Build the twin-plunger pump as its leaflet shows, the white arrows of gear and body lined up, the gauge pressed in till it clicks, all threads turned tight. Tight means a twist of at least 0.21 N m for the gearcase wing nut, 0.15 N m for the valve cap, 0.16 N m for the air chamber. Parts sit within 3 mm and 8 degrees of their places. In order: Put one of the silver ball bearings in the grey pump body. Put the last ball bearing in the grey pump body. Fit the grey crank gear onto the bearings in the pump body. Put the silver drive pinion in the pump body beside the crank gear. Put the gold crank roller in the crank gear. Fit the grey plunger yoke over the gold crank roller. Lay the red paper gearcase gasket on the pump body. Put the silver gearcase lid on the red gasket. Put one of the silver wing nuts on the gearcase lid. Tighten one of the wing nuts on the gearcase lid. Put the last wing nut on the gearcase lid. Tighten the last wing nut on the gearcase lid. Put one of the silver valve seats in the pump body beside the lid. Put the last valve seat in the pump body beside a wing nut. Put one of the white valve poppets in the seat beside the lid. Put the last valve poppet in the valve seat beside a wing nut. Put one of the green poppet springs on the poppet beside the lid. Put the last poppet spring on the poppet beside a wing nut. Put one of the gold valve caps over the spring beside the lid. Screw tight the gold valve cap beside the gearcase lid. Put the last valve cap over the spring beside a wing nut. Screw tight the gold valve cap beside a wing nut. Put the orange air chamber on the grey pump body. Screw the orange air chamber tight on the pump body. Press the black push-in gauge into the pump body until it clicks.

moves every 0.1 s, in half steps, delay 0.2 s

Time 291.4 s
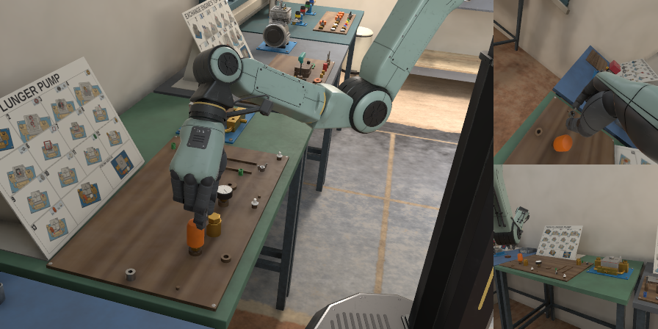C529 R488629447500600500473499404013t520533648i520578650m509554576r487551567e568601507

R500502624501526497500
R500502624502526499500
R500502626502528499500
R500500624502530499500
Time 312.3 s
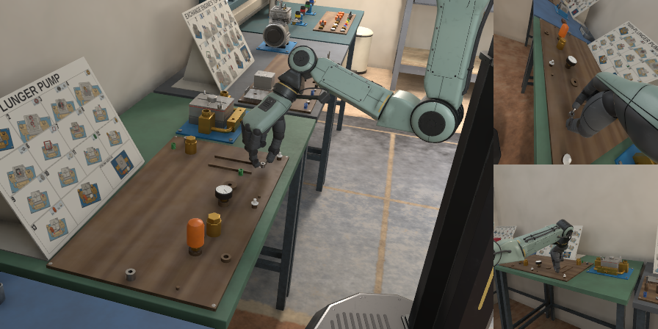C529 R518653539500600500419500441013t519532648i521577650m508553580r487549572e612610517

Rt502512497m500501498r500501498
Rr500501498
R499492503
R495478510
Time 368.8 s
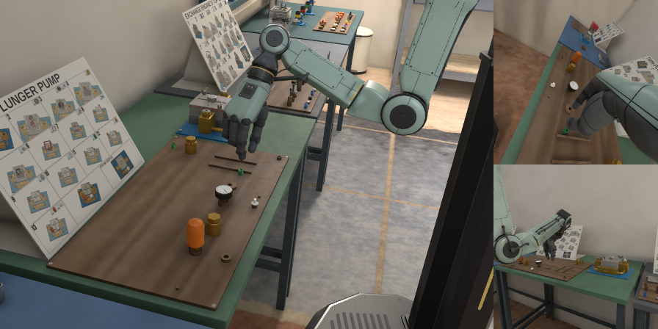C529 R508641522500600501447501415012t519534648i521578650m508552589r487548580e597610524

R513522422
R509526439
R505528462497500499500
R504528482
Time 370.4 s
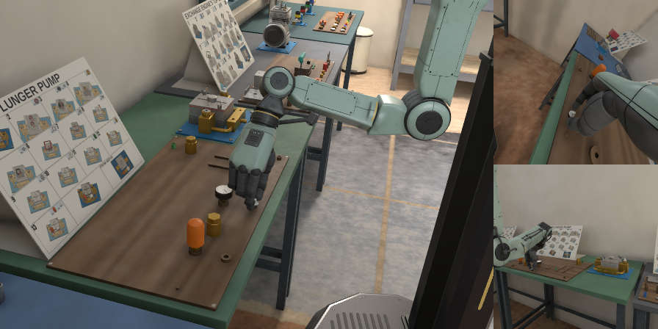C529 R512657496500600500456500410012t519534648i521578650m508552589r487548580e606610520

hold
Rt500502501i500496500
Rt500504500i500494500
Rt500505500
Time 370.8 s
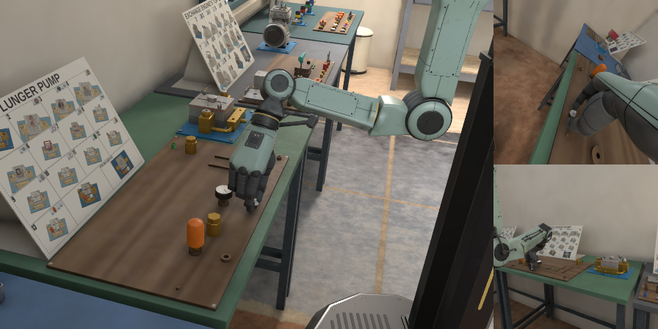C529 R512657495499600499456499410011t519535649i521578650m508552589r487548580e607610520

Rt500506500i501493500
Rt500505500i501493500
Rt500499500i501492499
Ri501493499
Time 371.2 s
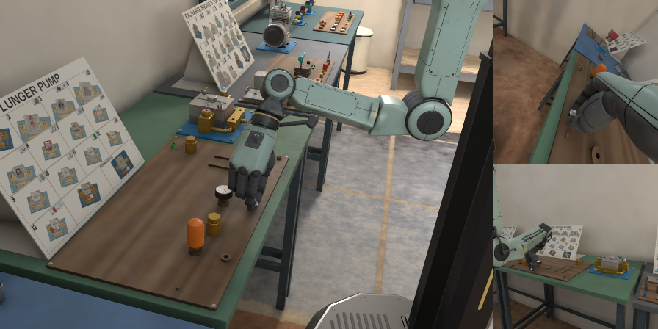C529 R512657495499600499455499410004t519539649i521572651m508552589r487548580e607610520

Rt501506499i501493498r500500499
Rt501511497i501493497m500500496r500500496
hold
Rt501509498i501492498m500500496r500500496
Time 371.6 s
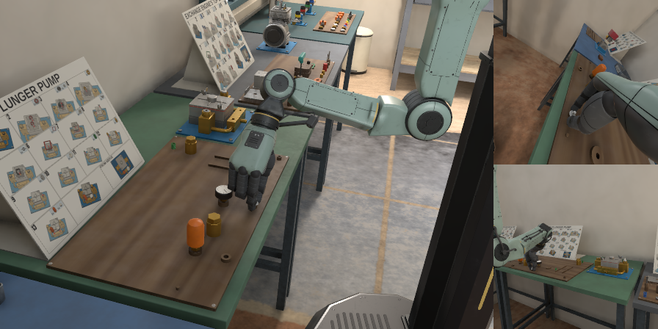C529 R512657495499600499455499410003t519538649i521569651m508552589r487548579e607610520

Rm500500496r500500497
R500498500m500500496r500500497
R500492500m500500496r500500497
R500480500
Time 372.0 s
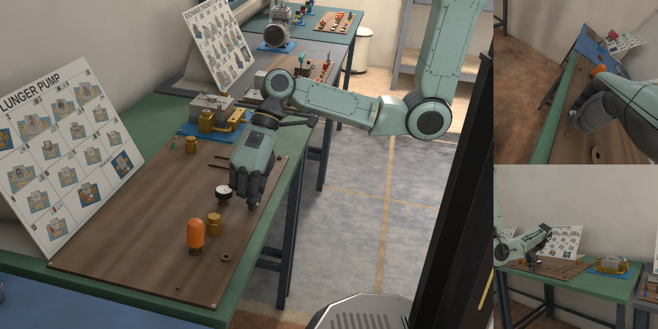C529 R512657496499600499455499410002t519540649i521569651m508552583r487549574e607610520

R500470500m500500497r500501497
R502474499
R500488500
Rm500501499r500502499
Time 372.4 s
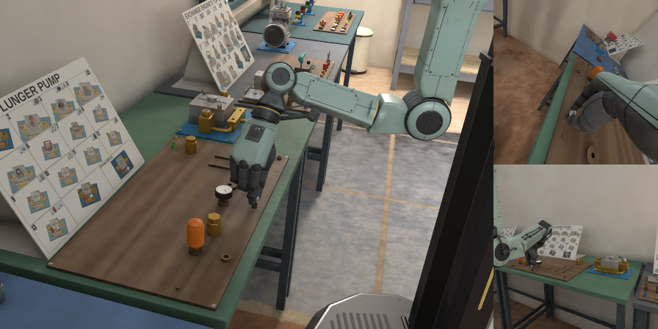C529 R512652496499600499455499410002t519540649i521569651m508553579r487549570e606610521

hold
hold
R498486507
R494472517
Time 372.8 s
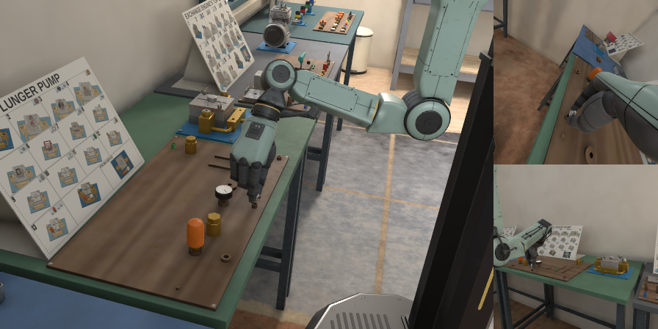C529 R512652496499600499455499410003t519540649i521569651m508554578r487551569e606610521

R486470535
R480474555500502500500
R474478578500504500500
R467480594502508499500
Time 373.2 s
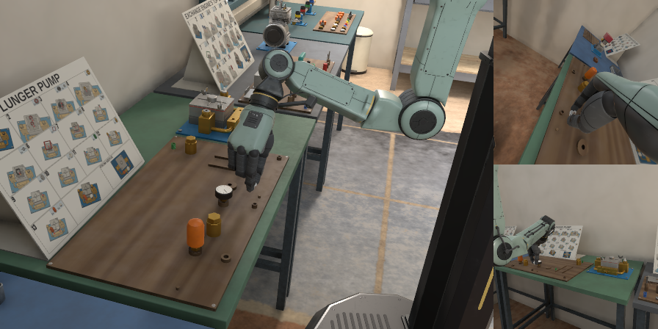C529 R510646503499600499455499411003t519540649i521569651m508554578r487551569e602610521

R462482604501510497500
R461482611501512497500
R459484614502514499500
R459484614502516499500
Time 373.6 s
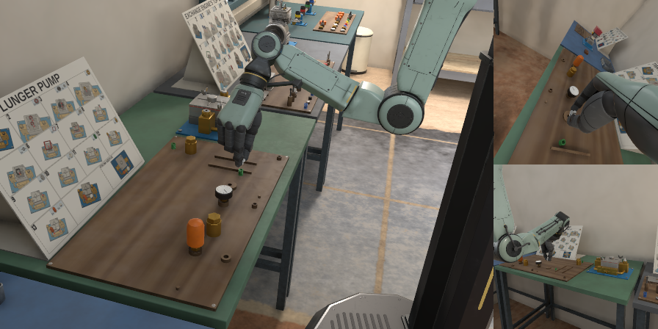C529 R503642522499600499450498414003t519540649i521569651m508554578r487551569e594609524

R460484615502516499500
R459484614504516499500
R459484614504516499500
R459482614502514499500
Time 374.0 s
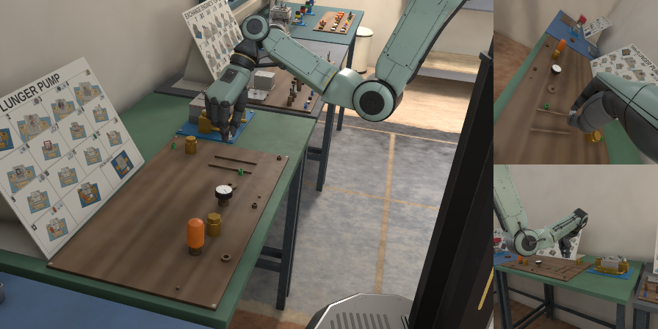C529 R493638550500600499439499421003t519540649i521569651m508554578r487551569e579605537

R459482614503514501500
R461484611503514501500
R464488603502510499500
R467494594502508499500
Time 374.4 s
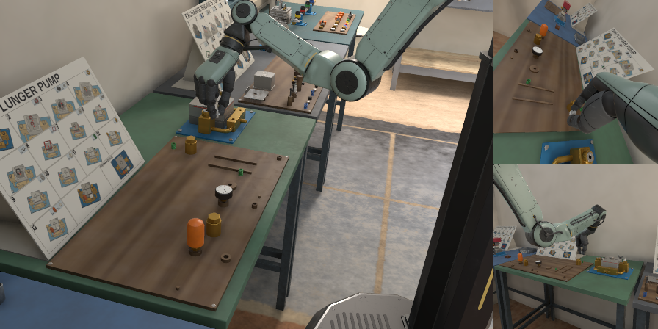C529 R485635572500600499432499427003t519540649i521569651m508554578r487551569e571600547

R471506575503506501500
R479516557
R488524530t502508498
R495526510
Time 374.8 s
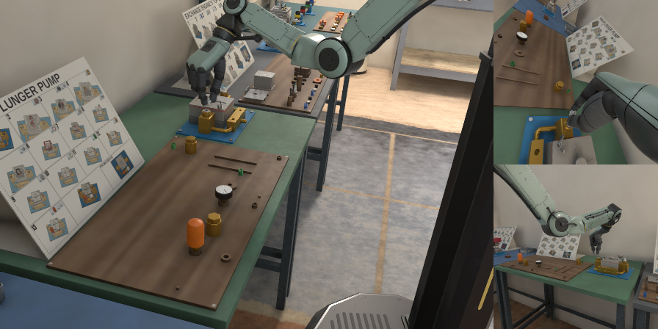C529 R479635591501600499428500431003t519540649i521569651m508554578r487551569e562591560

R500518500
hold
hold
hold
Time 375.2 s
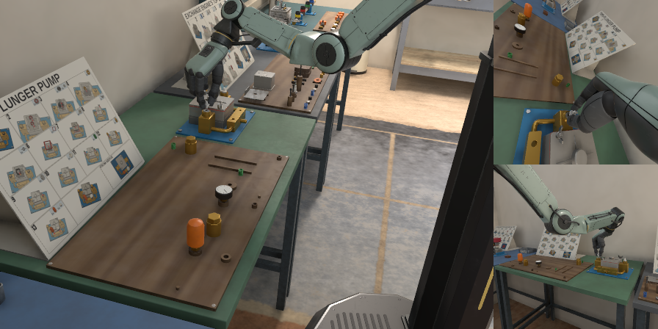C529 R478639594500600500428500431003t519540649i521569651m508554578r487551569e560589562

hold
R499502498499500498500
R499504498
R500506500
R500506500
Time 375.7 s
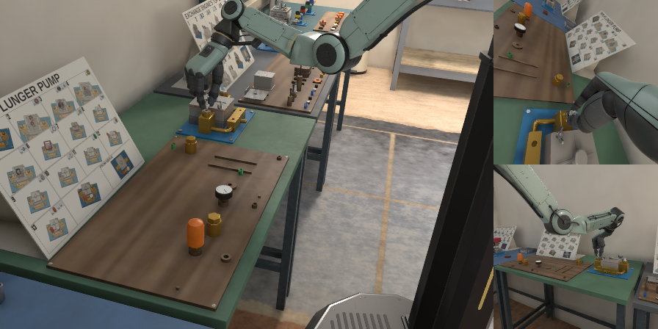C529 R478640594500600500428500431003t519540649i521569651m508554578r487551569e560588562

R500506500
R500506500
R500506500
R500504500
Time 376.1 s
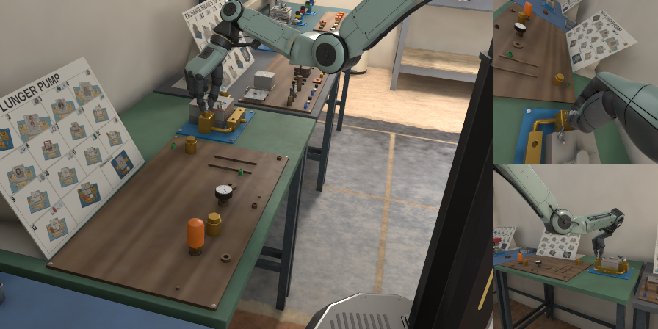C529 R478641594501600499428500431003t519540649i521569651m508554578r487551569e560588562

R500504500
R500504500
hold
hold
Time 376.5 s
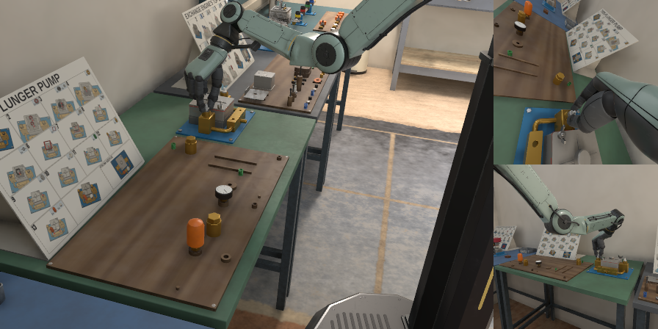C529 R478642594501600499428500431003t519540649i521569651m508554578r487551569e560588562

Rt501504499i501496499
Rt500501500i500499500
Rt500499500i500501500
hold
Rt500499500i500501500
R500502500t500499500i499502500
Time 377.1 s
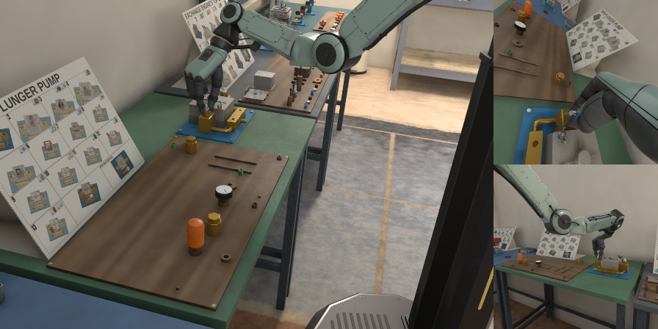C529 R478642594501600499428500431005t519538649i521570651m508554578r487551569e560588562

Rt500495500i499506500m500500501
Rt501493499i499511498m500501504r500498505
Rt501495499i499511498m500499508r500498507
Rt500499500i499505499r500498508
